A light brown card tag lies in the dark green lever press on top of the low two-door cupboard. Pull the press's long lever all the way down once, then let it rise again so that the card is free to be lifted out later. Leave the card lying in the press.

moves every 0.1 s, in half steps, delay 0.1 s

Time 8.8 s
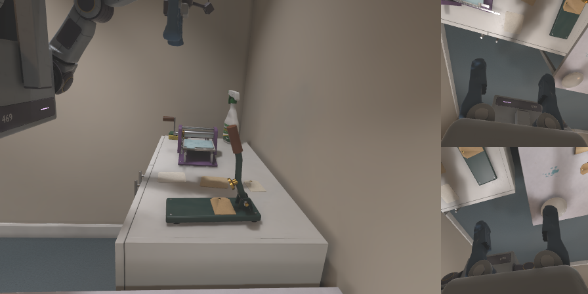C515 R481490365500600500510500401072e415457367 L469481459500600500511500401072e406459466

hold
R504504511502508499500
R512510528507522496500
R521520548512540492500
R526528565515556488500
R532534576518564485500
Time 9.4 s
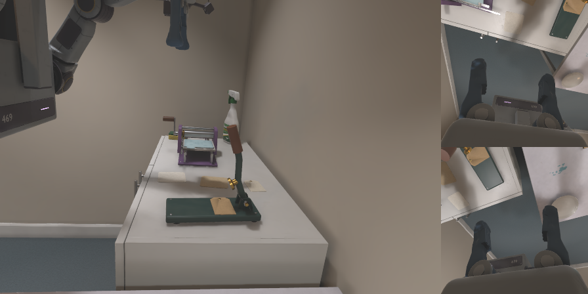C515 R483492370503600504496504400072e416458367 L469481459500600500511500401072e406459466

R534536581520568485500
R539540582520570485500
R538542580520572485500
R539546577520572485500
R540548573521572482500
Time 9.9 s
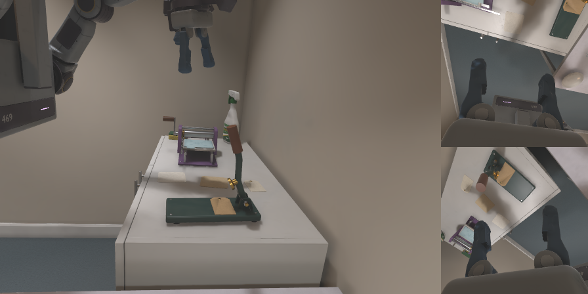C515 R491500387518598512450520416072e420461368 L469481459500600500511500401072e406459466

R542550568521570482500
R545554563521570482500
R545560558522570484500
R547566550522572484500
R542564536520564485500
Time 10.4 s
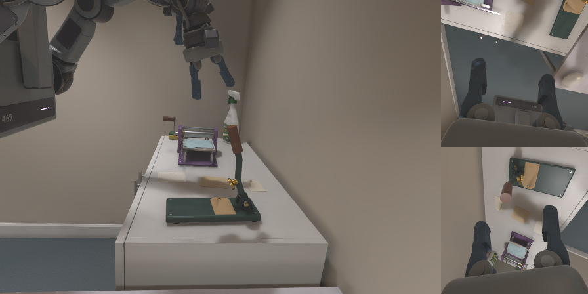C515 R500511401535593512419537454072e426467369 L469481459500600500511500401072e406459466

R536556524516552486500
R525538512511536490500
R515522506
hold
hold
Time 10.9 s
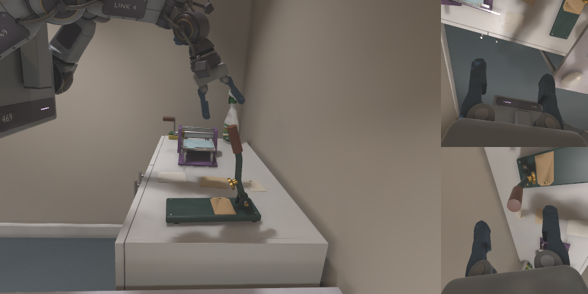C515 R505521405545589508412546484072e432473370 L469481459500600500511500401072e406459466

hold
R503504501500500500494
R514530504
R527556505500502500478
R534570505
R531564504500500500460
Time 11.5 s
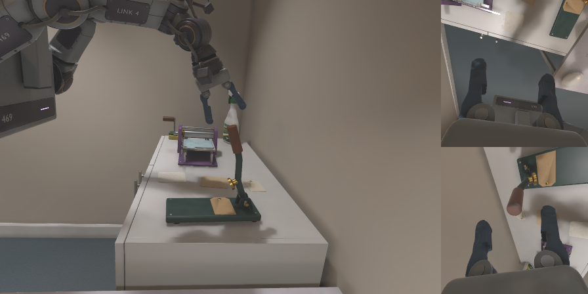C515 R507525405545589508412546485064e433475370 L469481459500600500511500401072e406459466

R523548505500500500460
R516530503499500498460
R509514501499500498462
hold
hold
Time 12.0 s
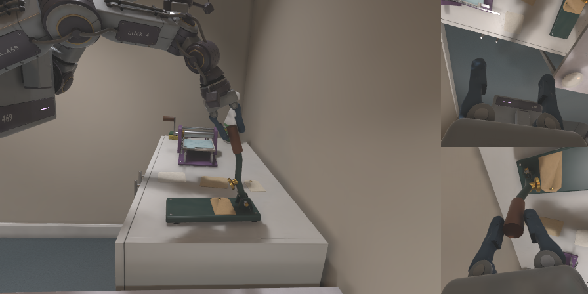C515 R512534406545589507412546485025e437481373 L469481459500600500511500401072e406459466

R484510495501500491500
R463518491503500478500
R439530487505500466500
R421542487507498459500
R417552486510498454500
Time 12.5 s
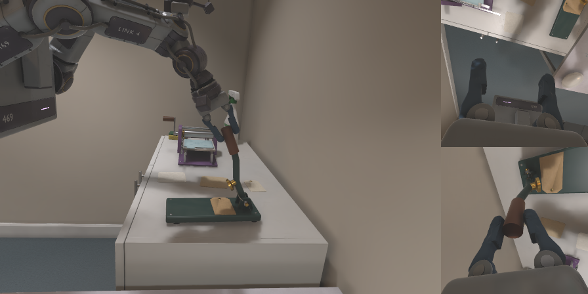C515 R507536405554584508418555486024e436478362 L469481459500600500511500401072e406459466

R419560485509498452500
R426568487509500452500e510526467
R432574487509500452500
R439580487509500452500
R447584488507500453500
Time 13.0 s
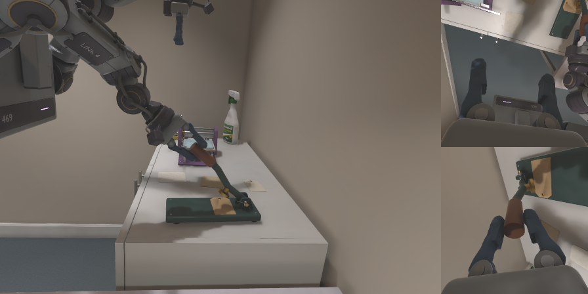C515 R491547402580559512442581490024e436480350 L469481459500600500511500401072e406459466

R459576491507498459500
R470564498506496468500e543614546
R476554504506496475500e533666467
R483548500504498480500e518662435 Le498498501
R486544496503500484500e505616446
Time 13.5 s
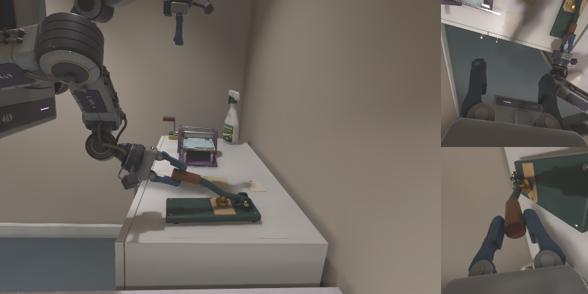C515 R483561401593533516468594494024e444500358 L469481459500600500511500401072e406459466

R490540495501502489500e497558480
R492534496e501522502
R493528498
R493528498
R496502501500500500500
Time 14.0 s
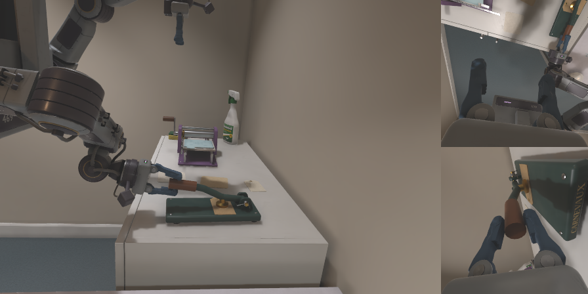C515 R482566400596522517478598496024e445515351 L469481459500600500511500401072e406459466

hold
hold
hold
hold
R501486502497500516500
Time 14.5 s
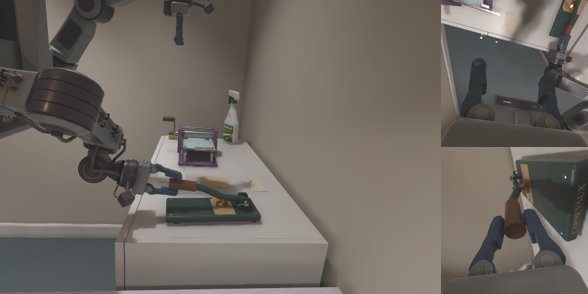C515 R482566400596521517479598496024e445515351 L469481459500600500511500401072e406459466

R507468502495502529500
R518442504493502541500
R529426505494500544500e481386469
R543418509493500547500
R552418510492498549500
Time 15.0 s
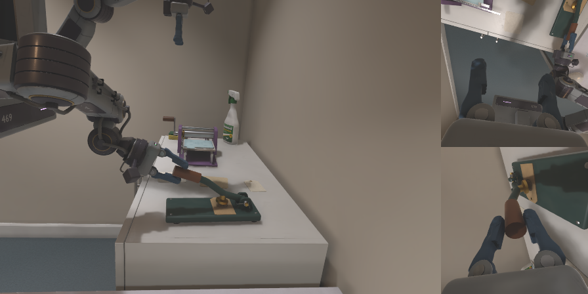C515 R485557401589544514457590493024e443504347 L469481459500600500511500401072e406459466

R563420510492498549500
R570426512493498547500
R579432513493500547500
R582442512493500547510
R580452513492500545500
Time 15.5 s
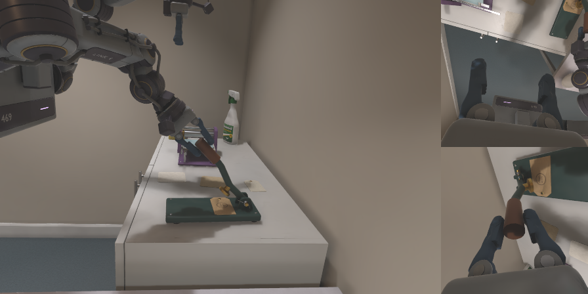C515 R498542403567574511428568487024e439488346 L469481459500600500511500401072e405459466

R575464510492500539522
R558474510496500531500
R543482509497502522500
R527488505
R514492504
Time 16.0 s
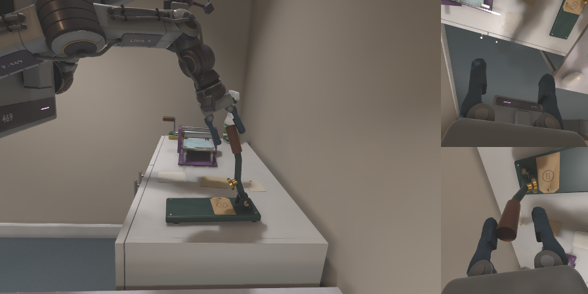C515 R511536405545589508412546485046e440486367 L469481459500600500511500401072e405459466

hold
hold
hold
R484468497500500500514
R466434495500498500526e475446477
R450398490e459418472
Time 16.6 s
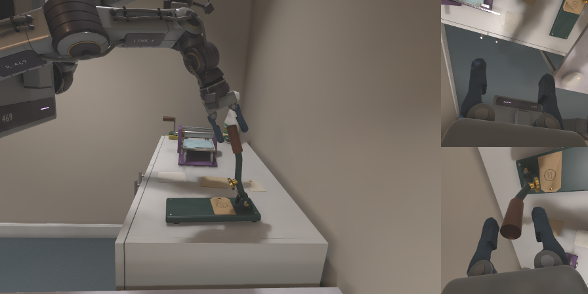C515 R511534406545589508412546485046e439486372 L469481459500600500511500401072e405459466

R441386488e444406477
R439384487e439412487
R446396489e439426495
R461430492e456452500
R479464494
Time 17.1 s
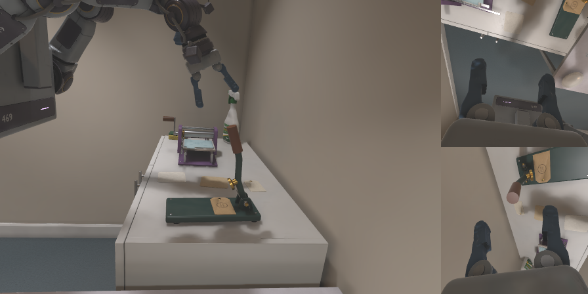C515 R500512404545589508413546485072e429469367 L469481459500600500511500401072e406459466

hold
R499496498
hold
hold
hold
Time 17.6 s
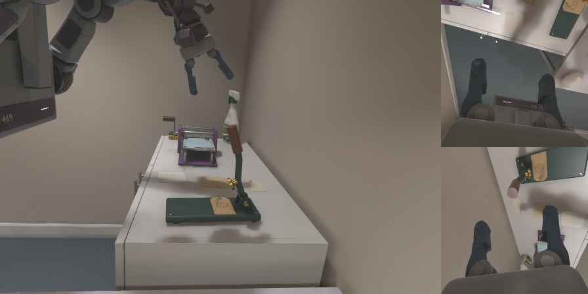C515 R498507403545589508412546485072e426466367 L469481459500600500511500401072e406459466

hold
hold
hold
hold
hold
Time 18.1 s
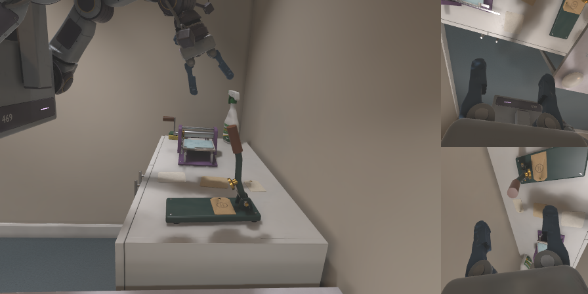C515 R498507403545589508412546485072e426466367 L469481459500600500511500401072e406459466

hold
hold
hold
hold
hold
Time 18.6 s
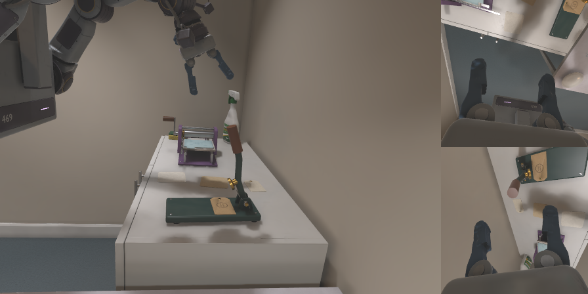C515 R498507403545589508412546485072e426466367 L469481459500600500511500401072e406459466

done
